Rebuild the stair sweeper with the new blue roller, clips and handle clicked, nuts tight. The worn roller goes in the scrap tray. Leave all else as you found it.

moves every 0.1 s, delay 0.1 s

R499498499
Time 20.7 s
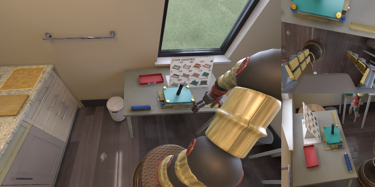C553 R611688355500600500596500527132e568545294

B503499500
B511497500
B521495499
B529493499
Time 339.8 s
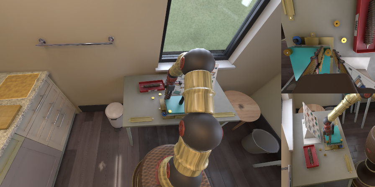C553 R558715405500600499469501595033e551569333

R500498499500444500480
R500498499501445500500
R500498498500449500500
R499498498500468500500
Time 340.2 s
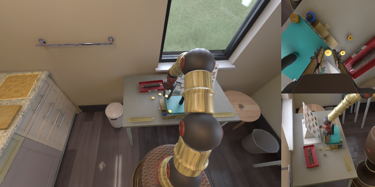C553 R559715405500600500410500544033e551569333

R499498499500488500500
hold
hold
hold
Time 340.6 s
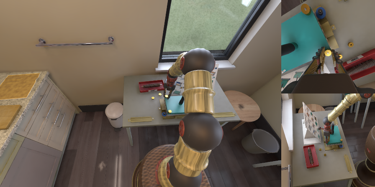C553 R558715405500600499406500534024e551569333

hold
R500499499500521500500
R500499499500543500500
R500499499500551500500
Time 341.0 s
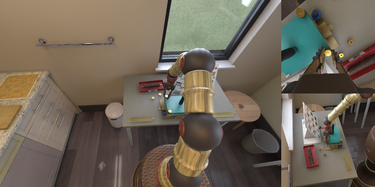C553 R559715405500600499421500561023e551569333

R500499499500551500500
R500499499500551500500
R499498498500551500500
R499498498500551500500
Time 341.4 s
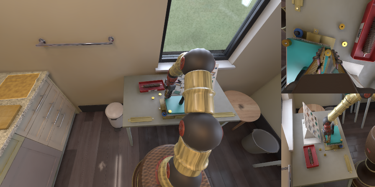C553 R558715405500600499485500599023e551569333

R499498498500551500500
R500498499500551500500
R499498499500552500500
R499498499500552500500
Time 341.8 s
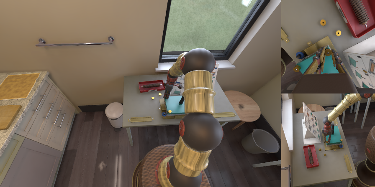C553 R559715405500600500558501582023e551569333

R499498499500551500500
R499498499500551500500
R499498499500551500500
R499498499500551500500
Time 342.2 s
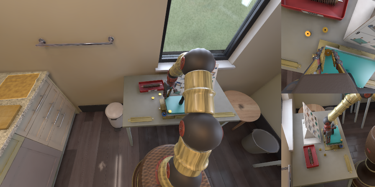C553 R558715405500600500598500519023e551569333

R499498499500551500500
R499498499500551500500
R499498499500550500500
R499498500500542500500
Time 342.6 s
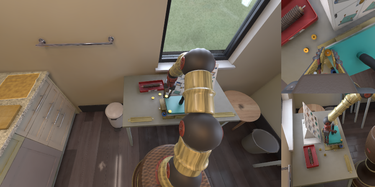C553 R558715405500600500585500447023e551569333

R499498499501534500500
R499498500501530500500
R500498500500528500500
R500498499500522500500
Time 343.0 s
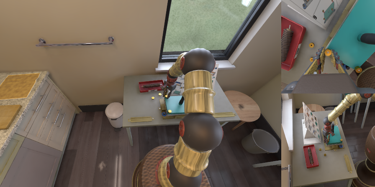C553 R558715405500600500553500415023e551569333

R500498499500499500500
hold
hold
hold
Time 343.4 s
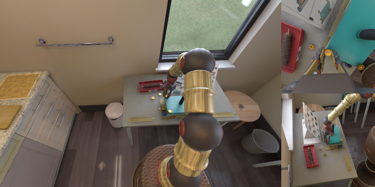C553 R558715405500600500553500415023e551569333

hold
R500498499500499500512
hold
hold
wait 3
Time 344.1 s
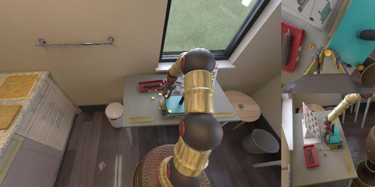C553 R558715405500600500553500415035e551569333

hold
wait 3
R499499499
hold
hold
